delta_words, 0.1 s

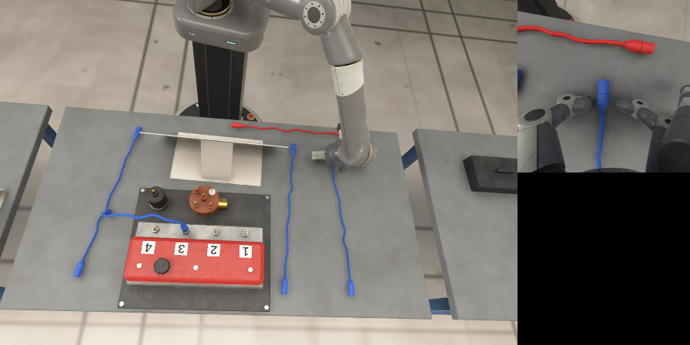R 393 1047 575, 4 91 42, 100 -7 5, 37, tips 0 -31 158, 30 125 157, 0 29 160, -30 124 157. Base. Camera 1055, 10 90 42, 99 -11 0

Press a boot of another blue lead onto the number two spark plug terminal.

R down 1 tipaway 0 close 6t500505500i500500500m500495499r500500500
